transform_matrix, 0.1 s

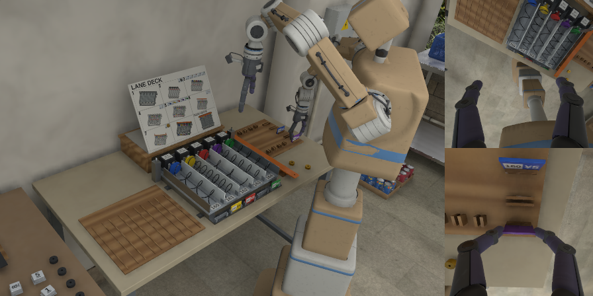R 234 -523 33, 0 0 -100, -50 -87 0, 50, tips 0 -34 146, 0 33 146. L 394 111 495, 0 0 -100, 0 -100 0, 126, tips 0 75 146, 0 -74 147. Base. Camera 166 1331 1105, 19 -81 -55, -95 -29 9
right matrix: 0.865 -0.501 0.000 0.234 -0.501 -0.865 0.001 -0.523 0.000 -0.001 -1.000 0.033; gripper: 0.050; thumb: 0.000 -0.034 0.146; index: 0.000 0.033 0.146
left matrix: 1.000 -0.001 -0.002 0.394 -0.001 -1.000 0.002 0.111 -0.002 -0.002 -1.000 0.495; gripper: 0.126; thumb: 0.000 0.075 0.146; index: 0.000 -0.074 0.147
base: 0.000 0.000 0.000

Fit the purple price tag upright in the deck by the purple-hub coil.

right matrix: 0.865 -0.501 0.001 0.233 -0.501 -0.865 0.001 -0.523 0.000 -0.001 -1.000 0.054; gripper: 0.035; thumb: 0.000 -0.016 0.142; index: 0.000 0.008 0.140
